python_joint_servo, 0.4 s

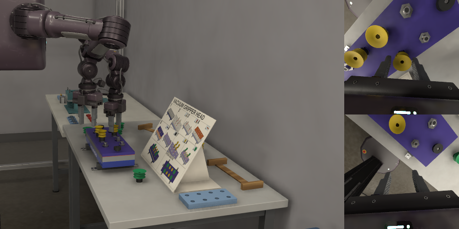R joints 88 37 -113 132 -73 -17 138, 286 -119 193, 0 0 -100, 71 -70 0, 47. L joints 78 14 -108 87 -69 -11 -62, 429 21 124, 0 0 -100, 71 71 0, 47. Torso joints 928. Base. Camera -4 -1803 640, 35 91 -23, 94 -35 4
right.servo_j([1.533, 0.638, -1.964, 2.296, -1.272, -0.300, 2.401])
right.gripper.move(0.047)
left.servo_j([1.364, 0.244, -1.876, 1.520, -1.208, -0.187, -1.083])
left.gripper.move(0.047)
torso.move(0.928)
base.move(0.000, 0.000, 0.000)

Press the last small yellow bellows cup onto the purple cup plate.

right.servo_j([1.524, 0.635, -1.970, 2.289, -1.265, -0.310, 2.395])
left.servo_j([1.437, 0.286, -1.846, 1.593, -1.264, -0.139, -1.051])
torso.move(0.931)
